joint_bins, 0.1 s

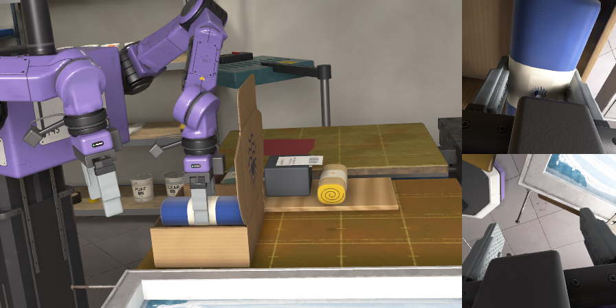R joints 126 55 59 108 -41 -95 11, 488 -230 197, 4 8 -100, 90 -45 0, 94. L joints 120 5 49 87 -32 -70 107, 500 6 97, -1 0 -100, 48 -88 0, 65. Torso joints 714. Base. Camera 1283 -866 527, -61 75 -26, 79 61 -8

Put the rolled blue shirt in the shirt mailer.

128 128 128 128 128 128 128 255 123 127 127 127 123 132 128 155 128 128 128 128
